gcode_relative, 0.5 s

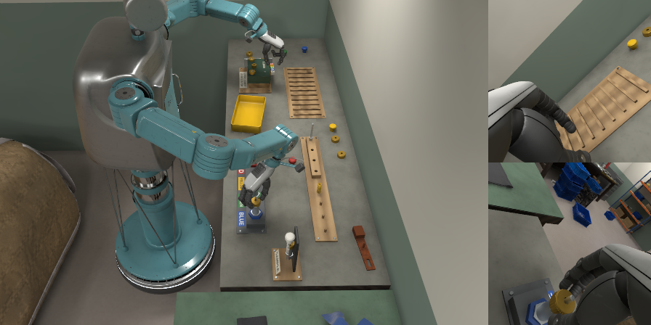R 418 -319 96, 0 0 -100, -84 -55 0, 32, tips 15 24 125, 24 70 125, 6 71 126. L 509 360 170, 0 1 -100, -100 0 0, 16, tips 15 -25 125, 15 -69 126, 6 -43 74. Base. Camera 384 -1195 1139, 0 71 -71, 100 -1 -1

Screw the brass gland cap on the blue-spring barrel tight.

T1 G91 G1 X-1.5 Y-0.9 Z-0.5 A0.0 B0.0 C-5.7 S10.0
T1 M100 (thumb) 0.0 4.9 -0.5
T1 M100 (index) 0.0 -6.4 -0.1
T1 M100 (middle) 0.0 -7.4 0.1
T2 G91 G1 X0.0 Y0.0 Z0.0 A0.0 B0.0 C0.0 S16.5
